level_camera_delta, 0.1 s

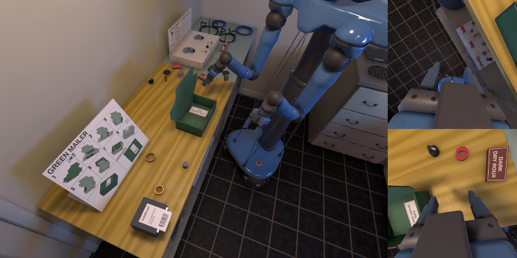R 117 889 1116, -42 90 13, 50 11 86, 75. L 336 880 688, -37 91 -18, -45 -1 89, 60. Base. Camera 1003, 2 79 62, 100 -3 0

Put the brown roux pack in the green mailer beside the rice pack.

R505509554503507497503 L500500500 B500500500
